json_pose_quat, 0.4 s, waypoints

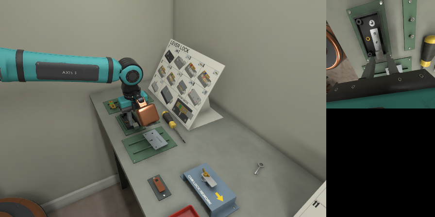R 676 -387 48, 0 0 -100, 89 -46 0, 31. Camera 189 -865 574, 68 47 -57, 56 -83 -2
{"arm": {"position": [0.676, -0.387, 0.048], "rotation": [0.002, 0.856, 0.518, 0.000], "gripper": 0.031}}

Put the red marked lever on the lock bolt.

{"arm": {"position": [0.787, -0.251, 0.057], "rotation": [0.003, 0.856, 0.518, -0.001]}}
